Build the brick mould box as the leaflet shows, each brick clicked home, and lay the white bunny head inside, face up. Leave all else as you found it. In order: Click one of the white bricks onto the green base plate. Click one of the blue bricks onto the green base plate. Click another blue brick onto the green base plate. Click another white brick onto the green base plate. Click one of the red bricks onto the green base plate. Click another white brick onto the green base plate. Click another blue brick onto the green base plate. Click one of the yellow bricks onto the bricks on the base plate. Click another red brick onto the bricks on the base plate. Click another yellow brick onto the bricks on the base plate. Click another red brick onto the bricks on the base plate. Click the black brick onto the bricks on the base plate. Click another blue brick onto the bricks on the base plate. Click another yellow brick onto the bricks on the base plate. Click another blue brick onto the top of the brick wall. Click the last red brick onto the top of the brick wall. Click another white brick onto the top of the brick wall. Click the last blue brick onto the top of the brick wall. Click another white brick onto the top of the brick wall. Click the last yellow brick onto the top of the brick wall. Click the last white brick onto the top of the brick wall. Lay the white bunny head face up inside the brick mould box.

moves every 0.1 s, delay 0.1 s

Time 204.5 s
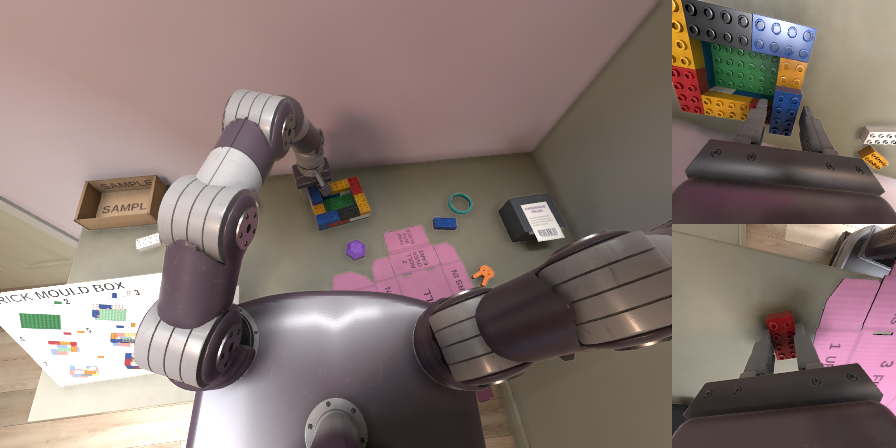C563 R612710287500600500411500454030e603584283 L483700378500600500404500471046e472587337 E500563

R499482499 L498487499
R497472502 L496482499500502500500
R494464507 L494481498500505500500
R488462518500501501500 L488487498500509500500
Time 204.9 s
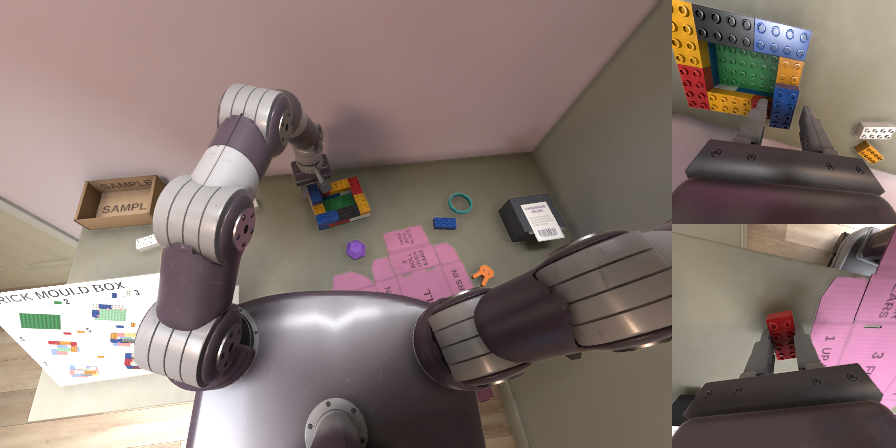C563 R611703288501600500411501454030e602576284 L482695378500600500404500472046e471583335 E500563

R480466529500502501500 L482494498500514500500
R473477537 L478499498500517501500
R469488540500501500500 L476500497500518501500
R467495541501502500500 L476499497500518500500
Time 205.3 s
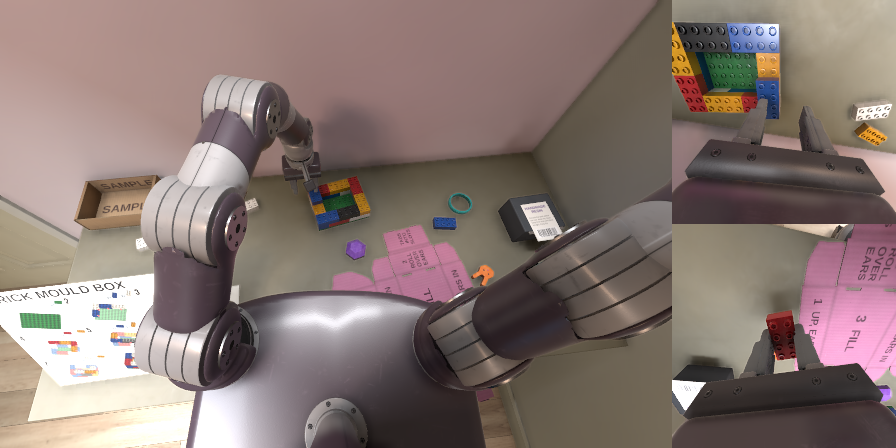C563 R602688302500600499411500455030e592561298 L474692377500600500400500495046e465579335 E500563

R465499540501502501500 L477499496500518500500
R463501538501502501500 L477499496500518500500
R462502537501502501500 L477499497500518500500
R460502535501502501500 L476500497500518501500
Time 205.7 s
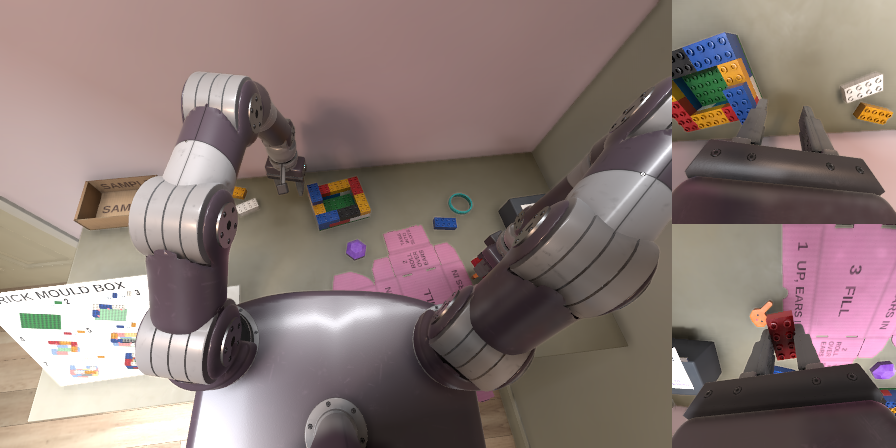C563 R588687320501600499409500458030e580561313 L464692376501600500403500522046e459577335 E500563

R459502534501502500500 L476500497500518501500
R458502532501502500500 L477499497500518500500
R456501529 L477499496500518500500
R455501527501502501500 L476499496500518501500
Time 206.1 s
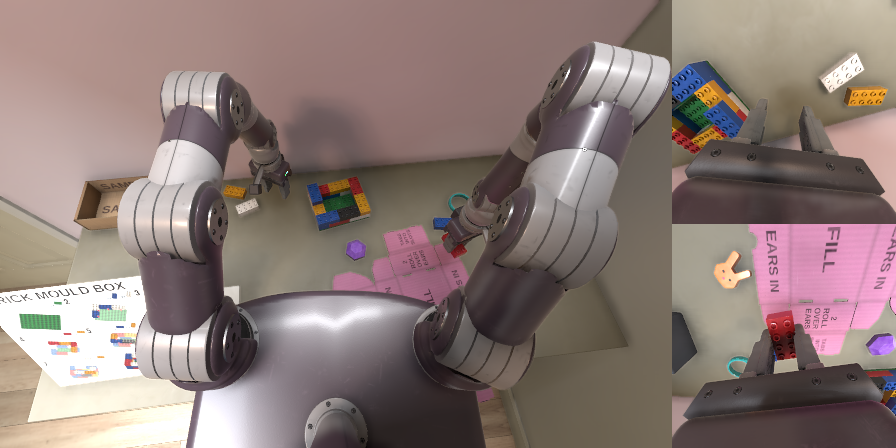C563 R571687335501600500408501461030e565561324 L455692375500600500413501548046e453577334 E500563

R454502526 L477499496501518501500
R452501526500502501500 L477499496500518500500
R451500524500502501500 L477499497500518500500
R451499522501502501500 L477500497500518500500
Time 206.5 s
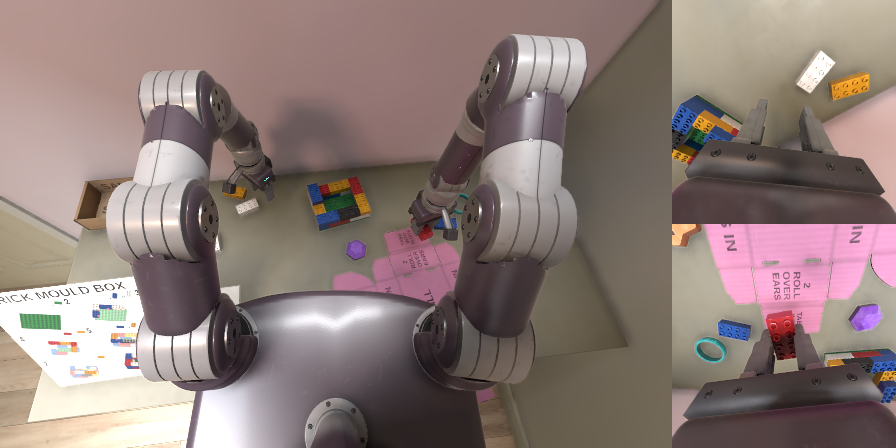C563 R554688345500600499407500463030e552562329 L446692374500600500427500568046e448576334 E500563

R450499520501502501500 L478501496500518501500
R449500518500502500500 L479504497500517501500
R449500516500502500500 L481509497500516501500
R448500515501502501500 L487515498500511500500
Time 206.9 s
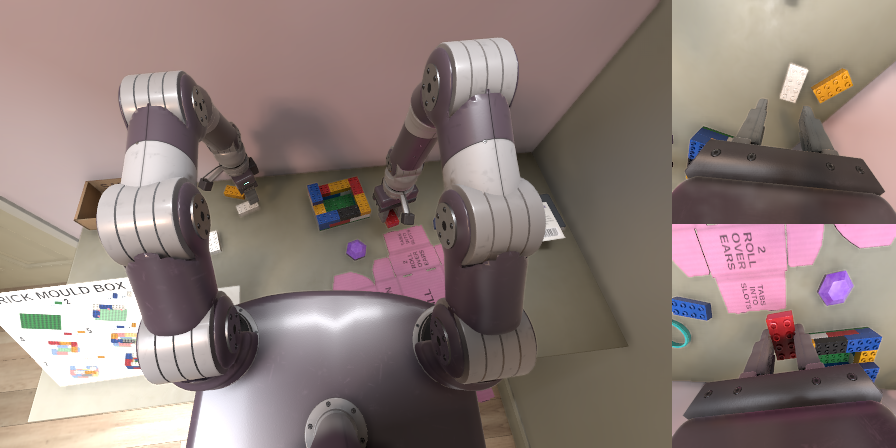C563 R530688355501600500406501466030e533566330 L435693373500600500450500587046e441578334 E500563

R448500512 L493517499501506500500
R448500510500502501500 L497514499
R447500508500502501500 L499510498
R450501506500502501500
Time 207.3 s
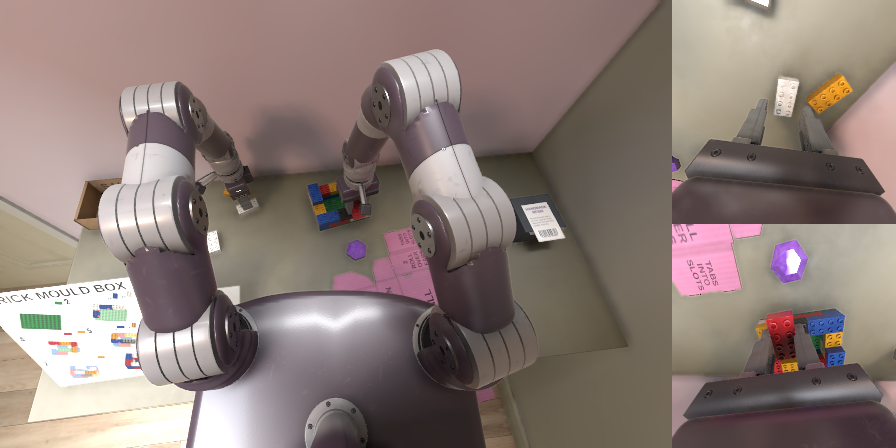C563 R510688360501600500405501468030e522569329 L432700372500600500458500591046e440583335 E500563

R454503504 L501500499
R466506502501501501500
R479507501
R491505500
